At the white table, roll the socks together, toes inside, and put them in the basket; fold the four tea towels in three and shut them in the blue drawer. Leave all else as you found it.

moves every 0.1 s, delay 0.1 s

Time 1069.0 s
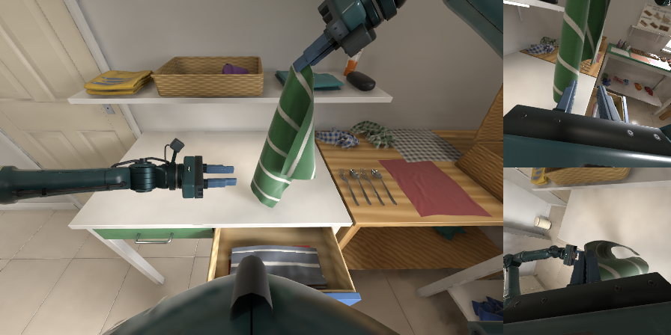C543 R521525352435571527571545554002e603524292 L487587333595521521521500402036e380543280 E500543

hold
hold
hold
hold
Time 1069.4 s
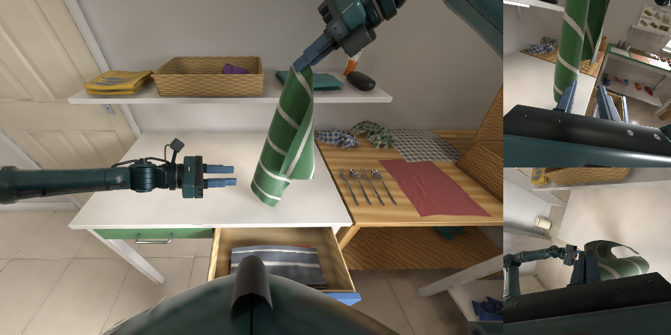C543 R521525352435571527571545554002e603524292 L487587333595521521521500402036e380543280 E500543

hold
hold
hold
hold
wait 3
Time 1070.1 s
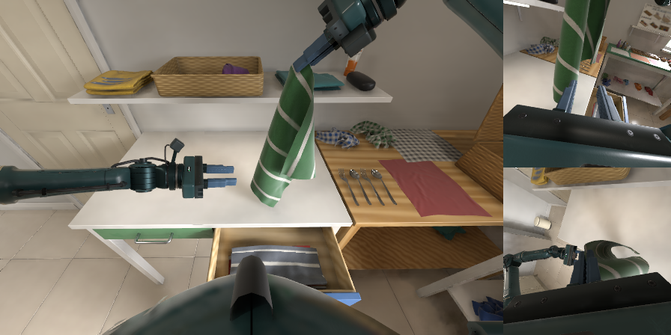C543 R521525352435571527571545554002e603524292 L487587333595521521521500402036e380543280 E500543

hold
hold
hold
hold
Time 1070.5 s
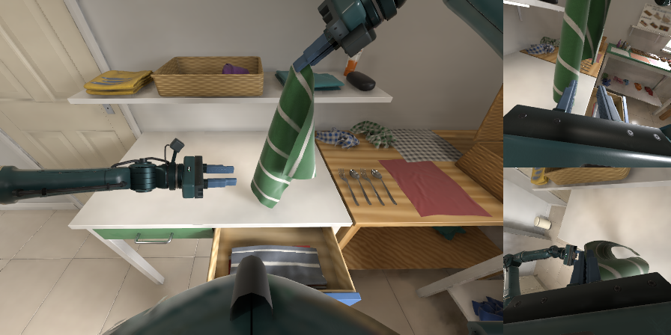C543 R521525352435571527571545554002e603524292 L487587333595521521521500402036e380543280 E500543

hold
hold
hold
hold
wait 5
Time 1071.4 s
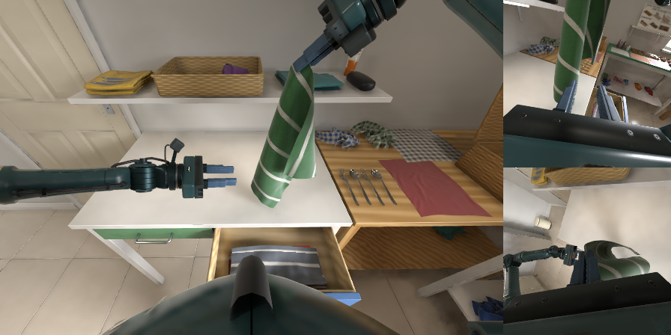C543 R521525352435571527571545554002e603524292 L487587333595521521521500402036e380543280 E500543

hold
hold
hold
hold
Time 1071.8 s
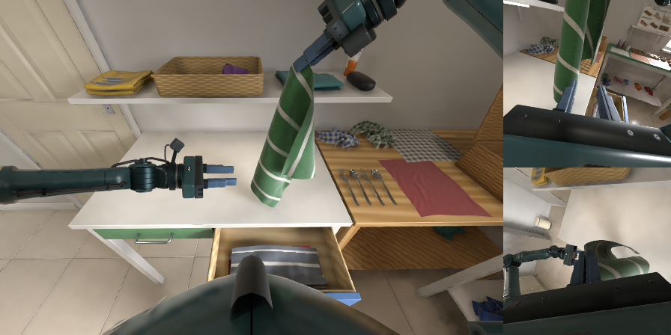C543 R521525352435571527571545554002e603524292 L487587333595521521521500402036e380543280 E500543

hold
hold
hold
hold
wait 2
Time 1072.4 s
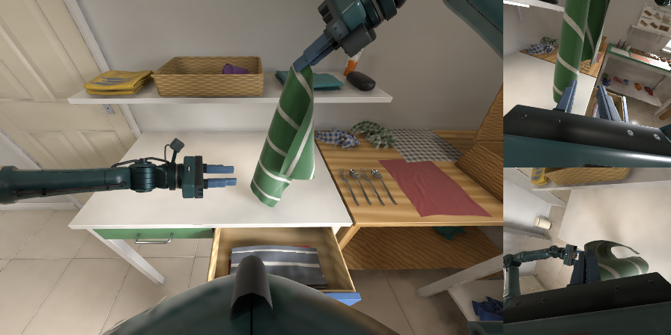C543 R521525352435571527571545554002e603524292 L487587333595521521521500402036e380543280 E500543

hold
hold
hold
hold
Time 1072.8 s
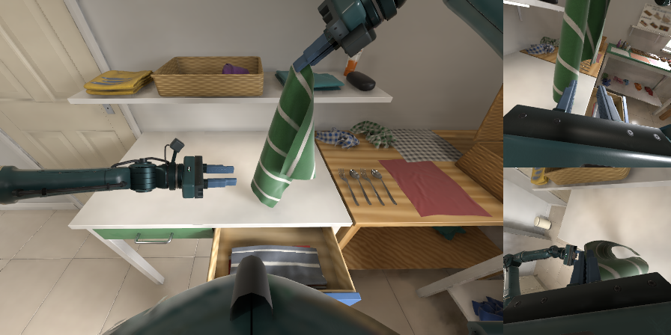C543 R521525352435571527571545554002e603524292 L487587333595521521521500402036e380543280 E500543

hold
hold
hold
hold
L503500501
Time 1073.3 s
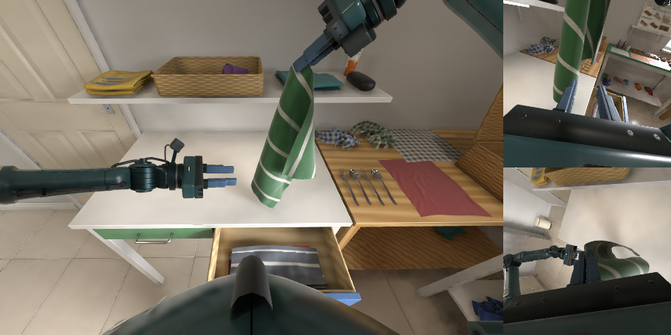C543 R521525352435571527571545554002e603524292 L487587333595521521521500402036e380543280 E500543

L507500501500500499497
L513500501
L519500502500501499500
L522499502501502499500
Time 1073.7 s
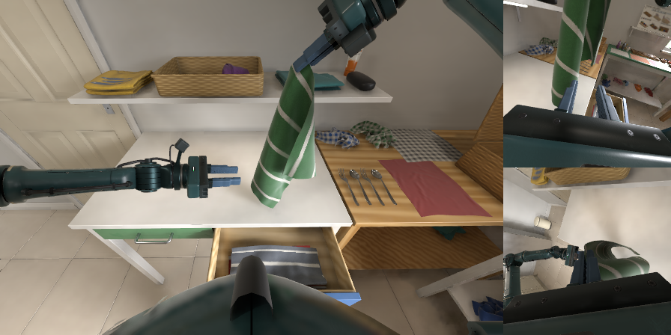C543 R521525352435571527571545554002e603524292 L491587334596520521521500402033e381544282 E500543

L523500502501501499500
L523500503501501498500
L523500503501501498496
L523499503501501499500
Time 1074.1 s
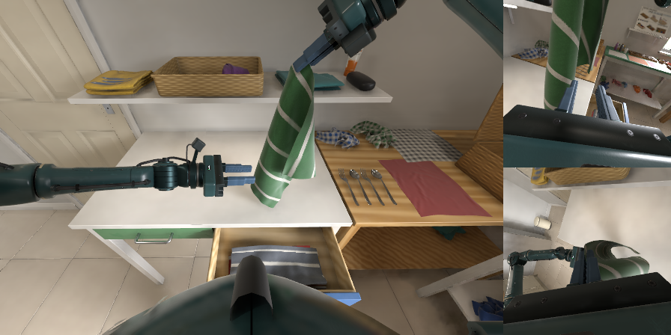C543 R521525352435571527571545554002e603524292 L500587335597517519519501402033e387548288 E500543

L523500502500501499495
L522500502500502499500
L520500502501501499500
L516499502501501499500
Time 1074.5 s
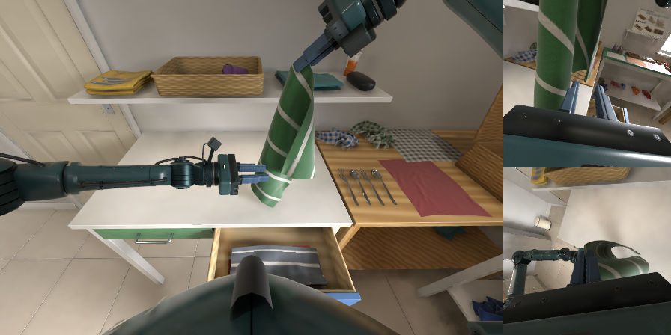C543 R521525352435571527571545554002e603524292 L510587336597516517517501401028e393551293 E500543

L510500501
L504500501
hold
hold
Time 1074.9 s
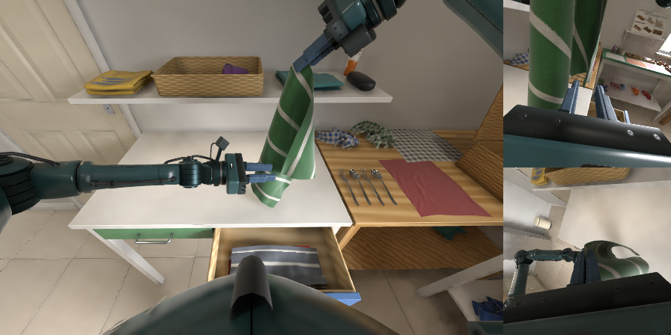C543 R521525352435571527571545554002e603524292 L514587336597515517517502401028e397552295 E500543

hold
L502500500
L503500500
L506501501
L509501502500500500497
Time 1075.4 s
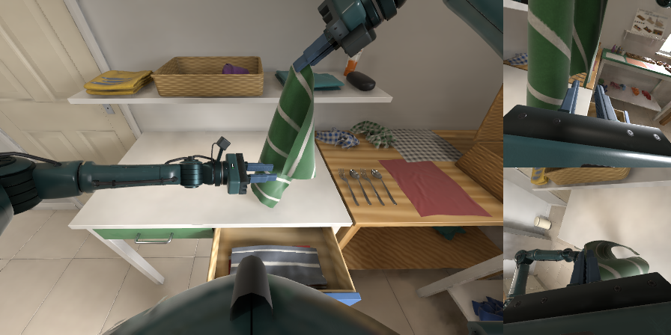C543 R521525352435571527571545554002e603524292 L514587336597515517516502401028e397553295 E500543

L511501502
L511501502
L511502502
L511502502
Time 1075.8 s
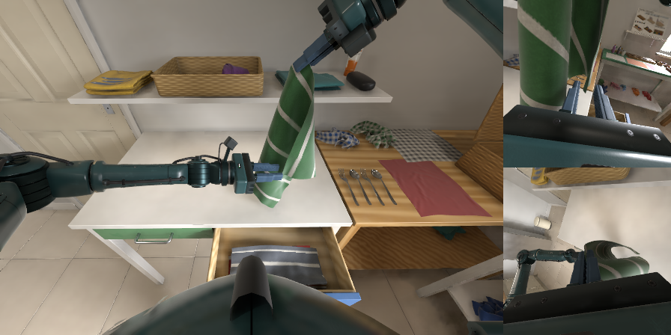C543 R521525352435571527571545554002e603524292 L519587337597515516516502401025e400554297 E500543

L511501502
L510501502
L507501501
L504501501
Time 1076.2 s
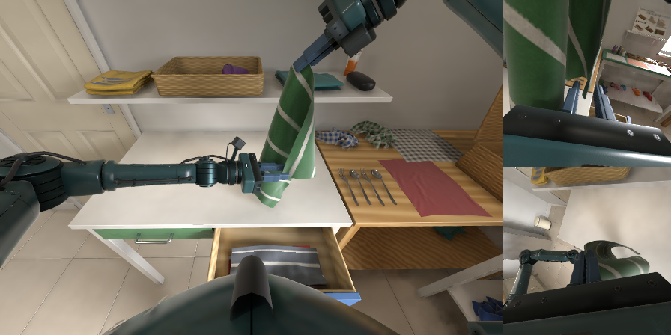C543 R521525352435571527571545554002e603524292 L523588338598515516516502401025e404555299 E500543

hold
hold
hold
L500500500500500500475
hold
